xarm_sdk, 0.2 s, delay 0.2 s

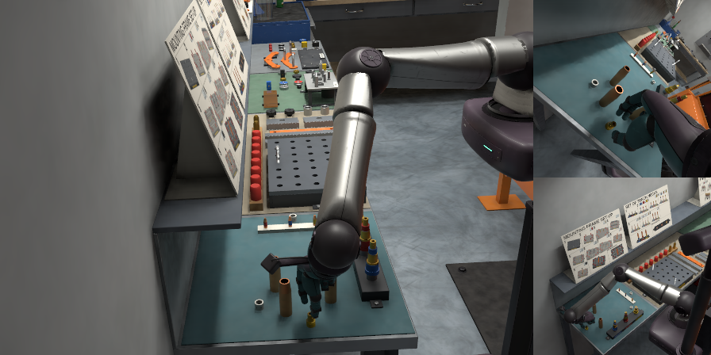R 537 228 53, -1 0 -100, 10 -99 0, 28, tips 15 25 124, 24 68 126, 7 68 125, -10 40 66, -22 39 59. Base. Camera 650 1075 753, -5 -89 -45, -100 8 -6
arm.set_servo_cartesian([536.8, 228.4, 53.2, 179.9, 0.4, 5.8])
arm.set_gripper_position(246)
arm.move_thumb(14.9, 25.2, 124.3)
arm.move_index(23.9, 68.3, 125.5)
arm.move_middle(6.5, 67.8, 125.2)
arm.move_ring(-10.0, 40.4, 66.1)
arm.move_little(-21.5, 39.3, 59.4)
base.move(0.0, 0.0, 0.0)

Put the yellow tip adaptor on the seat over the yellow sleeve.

arm.set_servo_cartesian([539.1, 228.1, 45.9, 180.0, 0.1, 5.7])
arm.set_gripper_position(250)
arm.move_thumb(15.4, 24.6, 124.3)
arm.move_index(24.0, 68.2, 125.5)
arm.move_middle(6.5, 67.7, 125.3)
arm.move_ring(-10.0, 40.4, 65.6)
arm.move_little(-21.3, 39.4, 58.7)
base.move(0.0, -0.1, 0.0)
